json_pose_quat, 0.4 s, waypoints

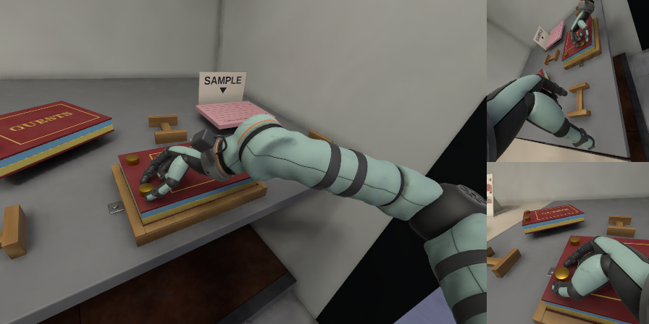R 591 -16 69, -13 75 -65, 99 16 -2, 18, tips 13 18 104, 13 61 105, 5 36 58. L 449 272 173, 0 0 -100, -77 64 0, 53, tips 13 6 105, 13 -85 105, 5 -36 63. Base. Head -22 12. Camera 293 -34 319, 75 -36 -55, -34 -93 15
{"right": {"position": [0.591, -0.016, 0.069], "rotation": [0.323, -0.591, -0.691, -0.264], "gripper": 0.018, "thumb": [0.013, 0.018, 0.104], "index": [0.013, 0.061, 0.105], "middle": [0.005, 0.036, 0.058]}, "left": {"position": [0.449, 0.272, 0.173], "rotation": [0.001, -0.425, 0.905, 0.000], "gripper": 0.053, "thumb": [0.013, 0.006, 0.105], "index": [0.013, -0.085, 0.105], "middle": [0.005, -0.036, 0.063]}, "base": [0.000, 0.000, 0.000], "head": [-0.381, 0.211]}

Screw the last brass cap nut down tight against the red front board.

{"right": {"position": [0.593, -0.016, 0.070], "rotation": [0.359, -0.487, -0.764, -0.225], "thumb": [0.013, 0.018, 0.105], "index": [0.013, 0.060, 0.105], "middle": [0.005, 0.036, 0.061]}, "left": {"gripper": 0.054, "middle": [0.005, -0.037, 0.062]}, "base": [0.000, 0.000, -0.001]}
